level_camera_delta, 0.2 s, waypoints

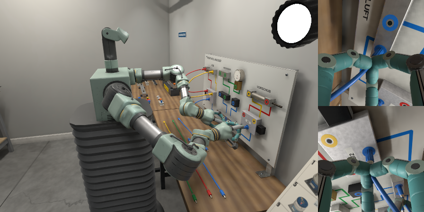R 386 435 805, 92 3 40, -31 69 65, 0, tips 0 -8 133, 6 3 131, -8 -2 133. L 361 481 953, 91 41 3, 27 -64 72, 0, tips 0 8 134, 8 -3 132, -8 -3 132. Base. Camera 610, -1 35 93, 100 4 0

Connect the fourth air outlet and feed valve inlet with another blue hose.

R496499500501499500524t500521481i475486474m529489470 L497500500500501499522t500479479i473514473m526513473 B500500500
